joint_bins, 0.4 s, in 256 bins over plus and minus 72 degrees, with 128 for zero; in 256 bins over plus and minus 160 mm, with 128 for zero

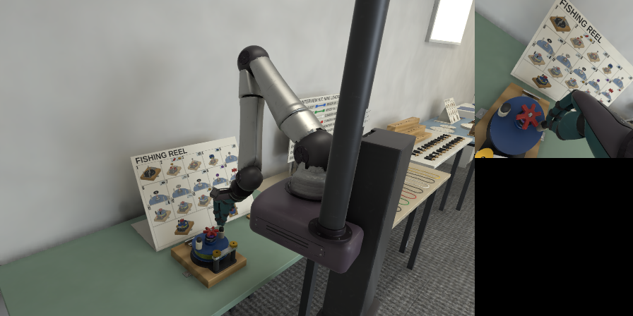R joints 17 56 23 143 26 -60 -16, 355 13 143, 0 0 -100, 96 -28 0, 0, tips 16 43 124, 23 52 125, 6 50 125, -10 43 57, -22 42 52. Torso joints 906. Base. Camera -248 729 732, 57 -74 -35, -78 -63 6

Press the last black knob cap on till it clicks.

128 123 129 130 130 131 127 0 127 118 131 129 136 130 129 136 130 128 128 129 128 127 128 128 128 128 128
